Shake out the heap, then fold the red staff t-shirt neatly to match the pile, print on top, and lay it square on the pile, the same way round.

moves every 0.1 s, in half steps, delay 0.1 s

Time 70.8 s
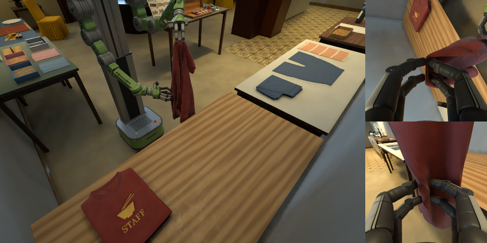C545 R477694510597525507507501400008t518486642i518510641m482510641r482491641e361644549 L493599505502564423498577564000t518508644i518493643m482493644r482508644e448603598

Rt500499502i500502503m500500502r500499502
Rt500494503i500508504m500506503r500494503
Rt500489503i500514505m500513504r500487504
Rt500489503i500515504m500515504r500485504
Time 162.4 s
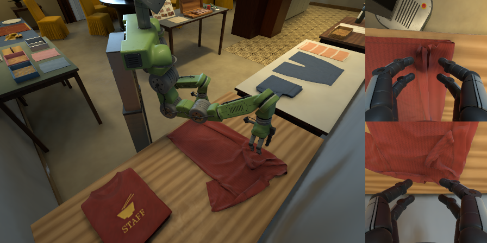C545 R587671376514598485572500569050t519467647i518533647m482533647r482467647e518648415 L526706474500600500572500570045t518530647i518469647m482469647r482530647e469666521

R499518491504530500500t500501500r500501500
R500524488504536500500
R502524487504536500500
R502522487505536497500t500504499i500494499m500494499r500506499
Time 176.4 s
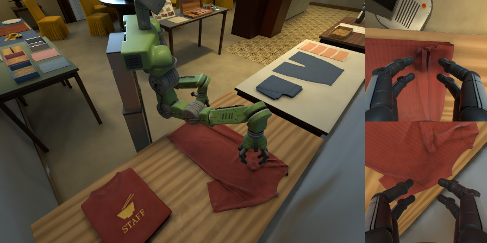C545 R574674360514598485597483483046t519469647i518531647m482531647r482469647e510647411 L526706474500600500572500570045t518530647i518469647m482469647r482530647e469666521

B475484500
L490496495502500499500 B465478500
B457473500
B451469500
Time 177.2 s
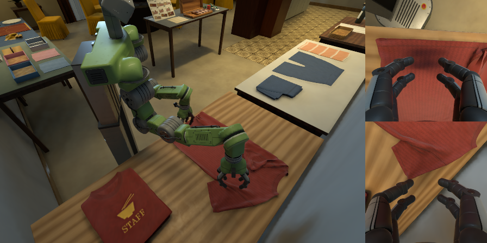C545 R545674331514598485597483483046t519469647i518531647m482531647r482469647e483647384 L496706445500600500571500570045t518530647i518469647m482469647r482530647e442666494

B462476500
B471481500
B481488500
B491495500
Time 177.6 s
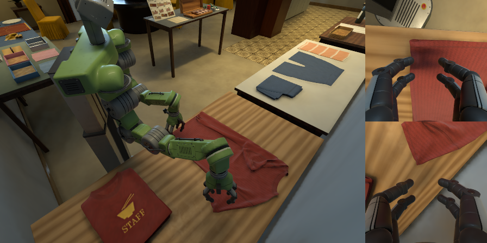C545 R531673318515598485597483483046t519469647i518531647m482531647r482469647e468647370 L483706432501600501571499570045t518530647i518469647m482469647r482530647e427666480

hold
hold
hold
hold
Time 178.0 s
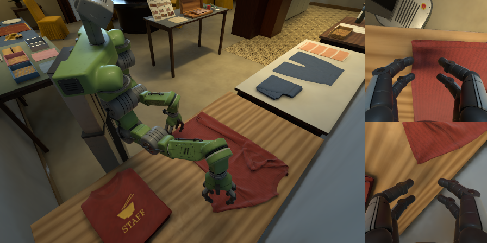C545 R531674319514598485597483483046t519469647i518531647m482531647r482469647e466647368 L483706432500600500571500570045t518530647i518469647m482469647r482530647e425666478

hold
hold
hold
hold
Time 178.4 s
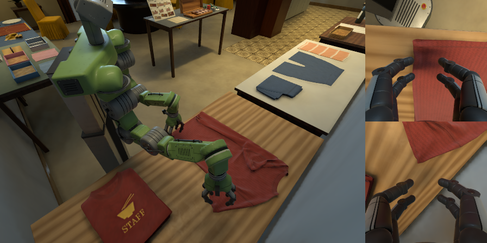C545 R531674317514598485597483483046t519469647i518531647m482531647r482469647e466647368 L482706431500600500572500570045t518530647i518469647m482469647r482530647e425666478

R505526516503490505500 L495502503
R508556525508482509500 L489504502
R510568527508480509500 L486504499
R511566529508478509500 L486504499i500501500m500501500
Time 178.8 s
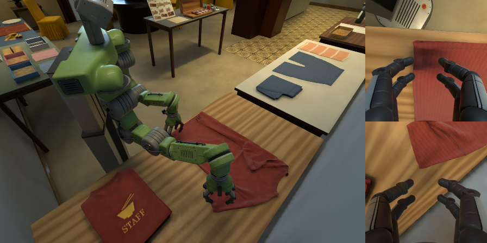C545 R532682321511599490599488491046t519469647i518531647m482531647r482469647e467649368 L481707432500600500571500570045t518530647i518469647m482469647r482530647e425667479

R510564531509478511500 L487504501
R512564530508478509500 L488506503
R511566529508478509500 L488506503498500501500
R510562527508480509500 L488504500
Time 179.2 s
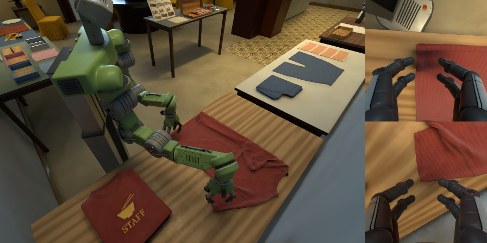C545 R535697328504600497600497507046t519469647i518531647m482531647r482469647e469654369 L479708431500600500571500570044t518530647i518470647m482470647r482530647e423667480

R504536518504488507500
R500510507 L496500500
hold
hold
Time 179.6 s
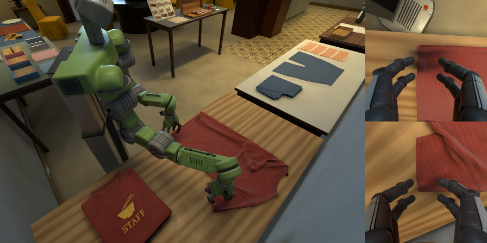C545 R536704331499600500599501514046t519469647i518531647m482531647r482469647e471657370 L478709431500600500571500570044t518530647i518470647m482470647r482530647e422668480

hold
hold
R497510499 L497508502r500499500
R496522498499502498500r500501500 L495516503t500499500i500501500m500501500
R496528498499504498500 L493520504
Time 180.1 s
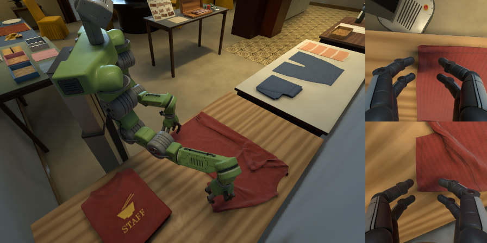C545 R536704331500600500599500514046t519469647i518531647m482531647r482469647e471658370 L478709431500600500571500570044t518530647i518470647m482470647r482530647e422668480

R496528498t500501500i500499500m500499500 L493520504t500498500r500499500
R496526498500502500500e499522498 L493520504t500499500e498504501
R493528497500504500500r500501500 L493520504i500501500m500501500r500499500
R495528496 L493520504
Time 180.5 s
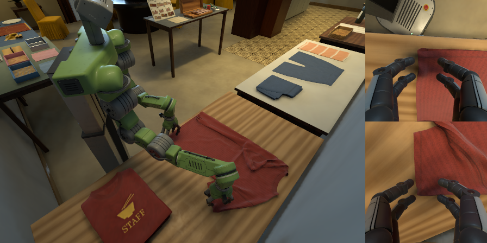C545 R535711330500600500599500512045t519470647i518530647m482530647r482470647e471662370 L477714432500600500572500570042t518528647i518471647m482471647r482529647e421670481

R496528498500502500500t500501500i500499500m500499500 L493520504m500501500r500499500
R496526498499502498500e500504500 L493520504e497520502
R494524499499502498500 L493518504
R494514499500502500500 L495510503
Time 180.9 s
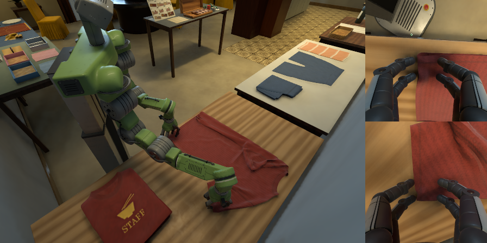C545 R535718329500600500599500510043t519471647i518529647m482529647r482471647e470664370 L476719432500600500572500570041t518528647i518471647m482472647r482529647e419673482

hold
hold
Lt500499500r500499500
Rt500503500i500497500m500497500r500503500 Lt500497500i500503500m500503500r500497500
Rt500505499i500493499m500493499r500507499 Lt500492498i500510498m500510498r500490498
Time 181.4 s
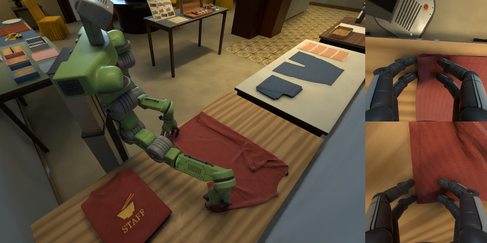C545 R535720328500600500600500509042t519471647i518529647m482529647r482471647e470665370 L475720432500600500572500570041t518528647i518472647m482472647r482528647e419674483

Rt500513496i500481495m500481495r500518495 Lt500485496i500521494m500520494r500479494
Rt500519493i500473490m500473490r500526490 Lt500483494i500524491m500524491r500476491
Rt500512497i500483495m500483495r500516495 Lt500490497i500513496m500513496r500487496
Rt500504500i500495499m500495499r500506499 Lt500497500i500503500m500503500r500497500
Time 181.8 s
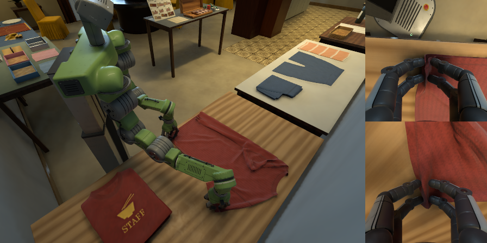C545 R535720328500600500600500509005t519488642i518508640m482509641r482491640e470665370 L475720432500600500572500570004t518512642i518493640m482492641r482508641e419675483

Rt500497502i500505503m500503502r500497502 Lt500502502i500495503m500497502r500502502
Rt500492503i500512505m500510504r500491504 Lt500507503i500489504m500491504r500509504
Rt500489504i500515505m500514505r500486505 Lt500510503i500486504m500487504r500513504
Rt500491503i500513504m500512504r500488504 L498500501502500499500t500510503i500488504m500488504r500512504
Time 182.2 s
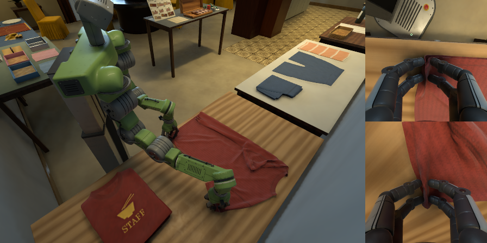C545 R534720328500600500600500509015t519483645i518514644m482514644r482486644e470665370 L475720433500600500572500570013t518516645i518486644m482486644r482513644e419675483

Lt500508502i500493502m500493502r500508502
Rm500504501 Lt500506502r500505502
Ri500503500m500503500 L499502503t500505501r500505501
R499500503t500502500i500499500m500499500r500502500 Lt500500501i500502500m500502500r500501501
Rt500505499i500494499m500494499r500506499 Lt500494499i500509498m500509498r500492498
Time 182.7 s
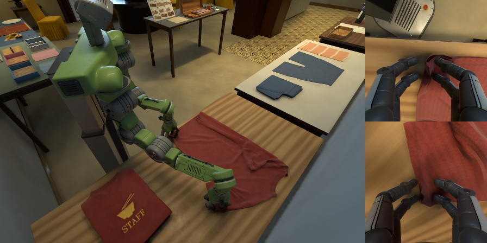C545 R534720328500600500600500509031t519476647i518523646m482523647r482477647e470665370 L475720432500600501572499570030t518523647i518477647m482478647r482522646e419674482

Rt500502500i500499500m500499500r500502500 Lt500487496i500518494m500518494r500482494
Rt500504499i500495499m500495499r500506499 Lt500482493i500523490m500524490r500476490
Rt500508498i500490497m500490497r500510497 Lt500490496i500513495m500513495r500486495
Rt500507498i500491498m500491498r500509497 Lt500498500i500502501m500504500r500496500
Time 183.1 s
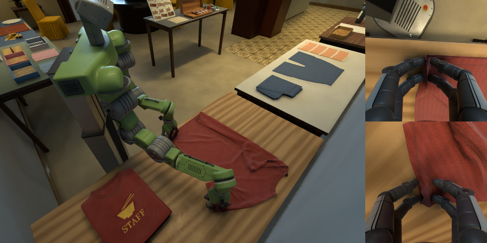C545 R535720329500600500600500509024t519480646i518520646m482519646r482481646e470665370 L475720433500600501572499570002t518511643i518493641m482492642r482508642e419674483

Rt500506498i500492498m500492498r500507498 Lt500500502i500499502m500502501r500498501
Rt500504499i500495499m500495499r500505499 Lt500501501i500497502m500500501r500501501
Rt500504499i500496499m500496499r500505499 Lt500504503i500491504m500493503r500507503
R498498501t500507498i500491497m500491497r500509497 Lt500505503i500491504m500492503r500508503
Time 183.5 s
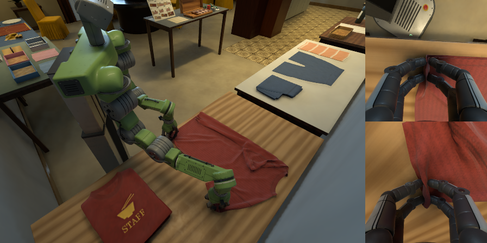C545 R535720329500600500600500509006t519488644i518510643m482510644r482490643e470665370 L475720433500600500572500570003t518511644i518492643m482491644r482509644e419674483

Rt500508497i500490496m500488495r500511495 Lt500502503i500496503m500496503r500504503
Rt500513494i500482491m500480490r500519490 Lt500499500i500505499m500505499r500496500
Rt500512495i500483492m500482491r500518491 Lt500491496i500517493m500517493r500485494
Rt500511495i500485493m500484492r500516492 Lt500487494i500521491m500522490r500480491
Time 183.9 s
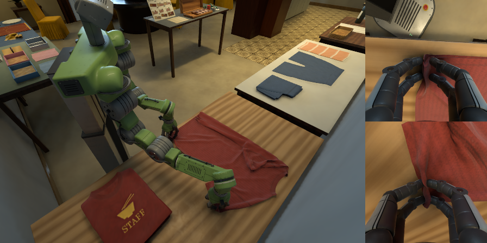C545 R535720328500600500600500509000t518491644i518507643m482508643r482492643e470665370 L475720433500600501572499570011t518513646i518486647m482486647r482513646e419674483

Rt500510496i500486494m500485494r500515494 Lt500493497i500511495m500511495r500489495
Rt500512495i500483492m500482492r500518492 Lm500512495
Rt500520489i500472483m500471483r500529483 Lt500488494i500517491m500519490r500481490
Rt500524486i500467478m500466477r500534478 Lt500483491i500524486m500526485r500474485
Rt500526484i500464475m500463474r500536475 Lt500474484i500535475m500537473r500463474
Rt500527483i500464474m500463473r500536474 Lt500473483i500536473m500538472r500462472
Ri500463474m500462473r500537474 Lm500539472
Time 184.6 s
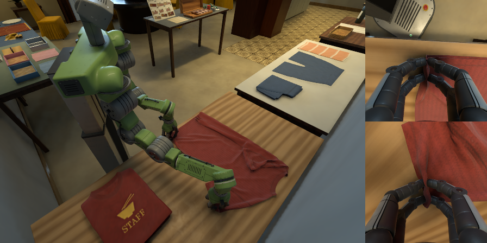C545 R535720328500600500600500509000t518492644i518508644m482508644r482493644e470665370 L475720433500600500572500570000t518509644i518493644m482493644r482508644e419674483

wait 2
R501474506497492499500 L499492503
R506450510494486499500 L500484504
R510442513493484497500r500537473 L500480504
R511444514494482499500 L500480504
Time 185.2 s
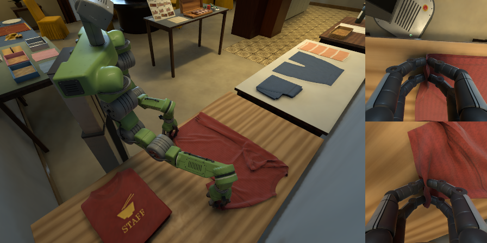C545 R536713330501600497599499516000t518492644i518508644m482508644r482493644e470663371 L476718433500600500572500570000t518508644i518493644m482493644r482508644e419674483

R513448518493482500500 L503482505498502501500
R516452518493482500500 L504482507
R517456520494482499500 L504484507
R517456520494482499500 L504486507
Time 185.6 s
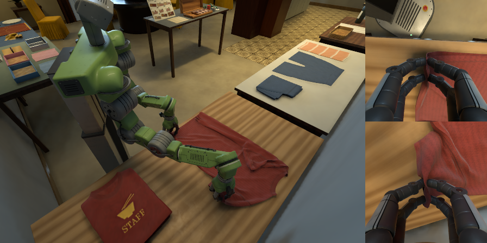C545 R539703333503600492596500529000t519492644i518508644m482508644r482493644e471659373 L477714434500600500572501569000t518508644i518493644m482493644r482508644e420672482

R519460523494484499500 L505486509
R523462526496486498500 L506486510
R528464530496486498500 L506488510
R532466532494486499500 L509488511
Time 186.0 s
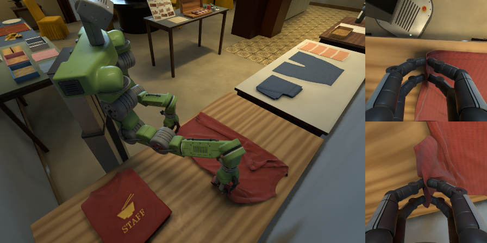C545 R544694338505599489591500541000t519492644i518508644m482508644r482493644e474656375 L478711436500600500572501569000t518508644i518493644m482493644r482508644e420670482

R533468534494484499500 L510488513
R533472534495484496500 L510490513
R533476534495486496500 L508492514
R534480536496486498500 L507492512
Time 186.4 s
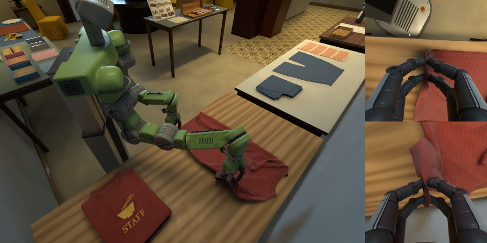C545 R552688345508599486586500551000t519492644i518508644m482508644r482493644e478652378 L481709438499600500572501569000t518508644i518493644m482493644r482508644e421669482

R534482536496486498500 L509494511
R534482536497486495500 L510494513
R535484537497486495500 L511494514
R536484539495486496500 L511494514
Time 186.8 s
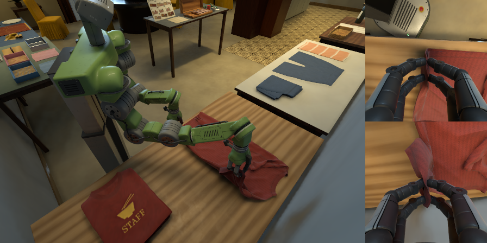C545 R560685353512598485580500560000t519492644i518508644m482508644r482493644e482650381 L483708441500600500572501569000t518508644i518493644m482493644r482508644e422668482

R536490539495486496500i500463473 L510496513
R536492536495486496500 L510498513
R536496536497486495500 L508500514
R535498537497486495500 L507500512r500461472
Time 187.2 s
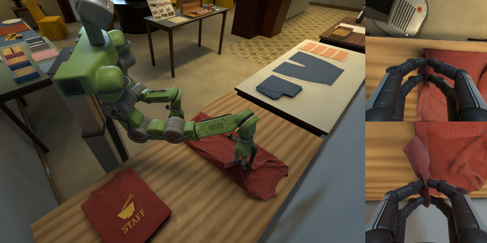C545 R569683361516597482573500568000t519492644i518508644m482508644r482493644e487649384 L486708443499600500572501569000t518508644i518493644m482493644r482508644e423667482

R536502539497484495500 L509500511
R535504537497484495500 L510500513
R535506537497484495500 L509500511
R536506536495486496500 L507502512
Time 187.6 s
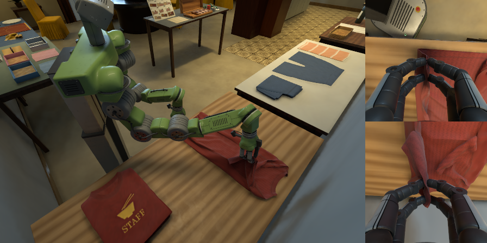C545 R577684369521596482565500576000t519492644i518508644m482508644r482493644e491649388 L488708446499600500572501569000t518508644i518493644m482493644r482508644e424668483

R535508537495484496500 L507502512
R534510536496484493500 L509504511
R534516536498484492500 L509506511
R533520534498484492500 L507506512
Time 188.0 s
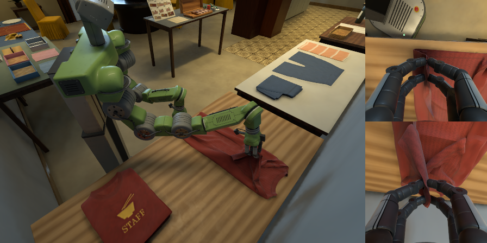C545 R586687377526595482556500583000t519492644i518508644m482508644r482493644e495649391 L491709448499600500572501569000t518508644i518493644m482493644r482508644e425668483

R530524533497482495500 L506508510
R529528532497482495500 L506510510
R527532528498482492500 L506508510
R522532524498482492500 L505510509
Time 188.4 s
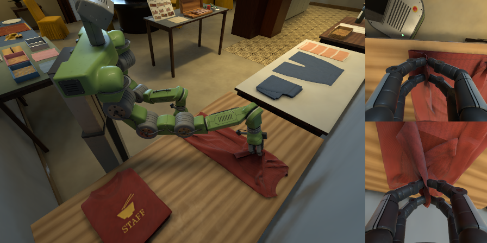C545 R593693384532593484544500590000t519492644i518508644m482508644r482493644e497651394 L493711450499600500572501569000t518508644i518493644m482493644r482508644e426670483

R517536520498482492500 L504512507
R516540518498480492500 L503512505
R515544517498480492500 L503514505
R514546515498480492500 L503516505
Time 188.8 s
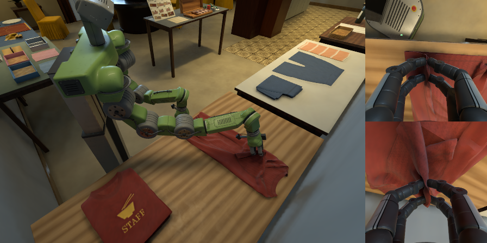C545 R598702389539591488531500595000t519493644i518508644m482508644r482493644e497656396 L494714451499600500572501569000t518508644i518493644m482493644r482508644e427671483

R510552513498480492500 L500518504499500498500
R506550510498482492500 L500516504
R503530505499488494500 L499510503
R498508501
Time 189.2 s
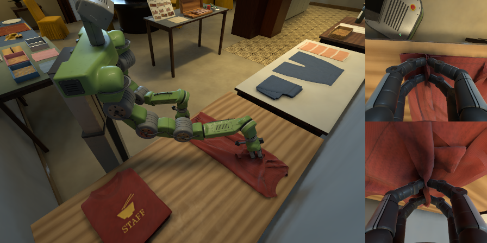C545 R600713391545589492518500598000t519493644i518508644m482508644r482493644e495661396 L495718452500600499572500569000t518508644i518493644m482493644r482508644e427674483

hold
hold
Re507508500
hold
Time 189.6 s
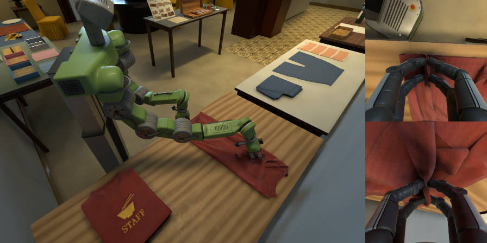C545 R600713391545589492517500599000t519493644i518508644m482508644r482493644e495663395 L495718452500600499572500569000t518508644i518493644m482493644r482508644e427674483

R498496501500500500500
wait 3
Rt499525485i500465476m500464476r500534476 Lt500475485i500535476m500537474r500463474
Rt499523486i500467478m500466478r500532478 Lt500479488i500530480m500532479r500468479
R499498503t499517491i500474486m500474485r500525486 L499498503t500484492i500523487m500525486r500475486
Rt500503498i500492497m500492496r500507497 Lt500487494i500519490m500521489r500479489
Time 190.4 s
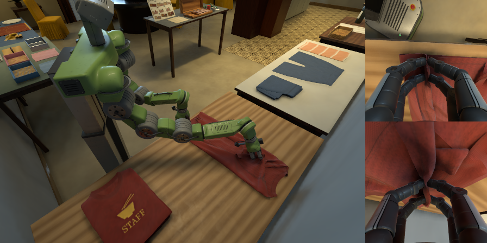C545 R600713391545589492517500599000t519492644i518508644m482508644r482493644e495663395 L495718452500600499572500569000t518509644i518493644m482493644r482508644e427674483

R499498503t500494502i500505502m500505502r500494502 L500498504502498499500t500491496i500513494m500515493r500485493
R499498503t500492502i500508502m500507502r500491502 Lt501500500i500501500m500502499r500497499
R499498503t500490502i500512503m500510502r500488503 L502498503t500507502i500491503m500492502r500507502
R500498504t500495501i500507502m500506501r500493502 L502498503m500492502
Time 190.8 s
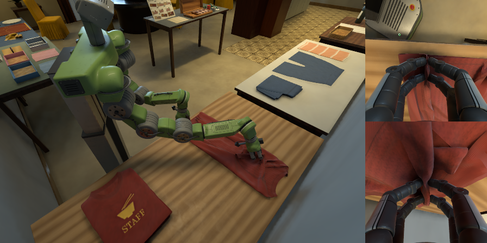C545 R601713391545589492517500599011t519486646i518513646m482513646r482487645e495663396 L495718453500600500572500570002t518510645i518493644m482492645r482509645e427674483

Rt500496501i500505501m500505501r500495501 L501500506t500509502i500487502m500488502r500511502
R502496503t500498500m500503500 L501500506t500503501i500495501m500495501r500505501
R503496505t500496500i500504500m500504500r500496500 L504498507t500504500i500494500m500494500r500506500
R502496508t500499500i500502500m500502500r500499500 L507498507t500501500i500498500m500498500r500502500
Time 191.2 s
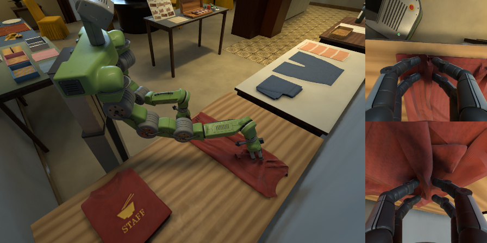C545 R602713392545589492517500599023t519481647i518519647m482519647r482481647e496662396 L496718454500600500572500570020t518518647i518482647m482482647r482518647e427674483

R505496511t500495500i500505500m500505500r500495500 L509498511t500504500i500496500m500496500r500505500
R507494512t500498500i500502500m500502500r500498500 L511498514t500502500i500498500m500498500r500502500
R506492513t500494500i500506500m500506500r500494500 L512498516t500505500i500495500m500495500r500505500
R503490512t500499500i500502500m500502500r500498500 L511496514t500502500i500499500m500499500r500501500
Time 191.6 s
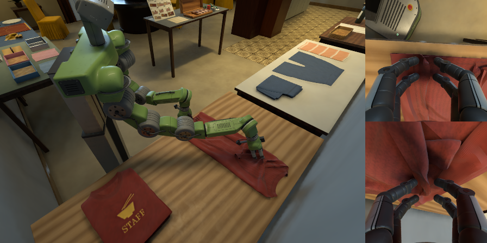C545 R603713394545589492517500599031t519477647i518523647m482523647r482477647e497660397 L499717456500600500572500570027t518521647i518478647m482478647r482522647e429674484

R498480508t500495500i500505500m500505500r500495500 L511490510500500500500t500505500i500495500m500495500r500505500
R493468507t500499500i500502500m500502500r500498500 L510482508t500502500i500498500m500498500r500502500
R489452509t500496500i500504500m500504500r500496500e498496504 L509470506t500505500i500495500m500495500r500506500
R484440512t500499500i500502500m500502500r500498500e500496504 L510458505t500501500i500498500m500498500r500502500
